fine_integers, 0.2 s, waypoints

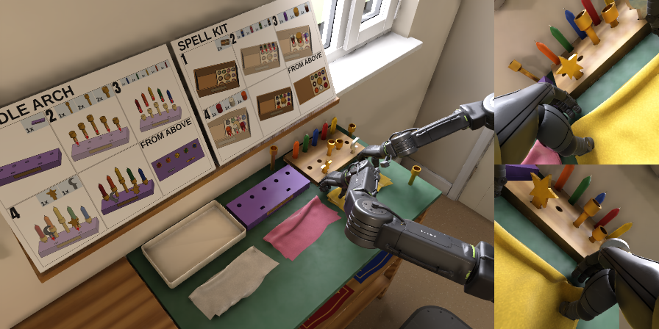R 610 -93 18, 0 0 -100, 100 -1 0, 39, tips 13 14 105, 18 65 106, 3 66 105, -10 66 102, -23 68 92. L 611 84 19, 0 0 -100, -100 1 0, 39, tips 13 -13 104, 17 -65 105, 3 -66 105, -11 -66 102, -23 -68 92. Base. Camera 120 905 1091, 53 -45 -72, -65 -76 0
61036,-9343,1789,22288,22091,-14,3921,1278,1361,10457,1760,6524,10560,326,6560,10529,-1022,6643,10233,-2333,6807,9198,61125,8376,1876,-22096,22324,-55,3941,1272,-1339,10448,1743,-6525,10536,331,-6554,10512,-1058,-6638,10229,-2304,-6760,9202,0,0,0

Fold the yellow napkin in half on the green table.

61066,-9276,1613,22293,22067,-18,2890,1278,1861,10457,1760,5924,10560,326,6060,10529,-1022,6143,10233,-2333,6407,9198,61092,8360,1700,-22242,22287,136,2960,1272,-1839,10448,1743,-6026,10536,331,-6054,10511,-1058,-6138,10229,-2304,-6360,9202,5,-51,-2
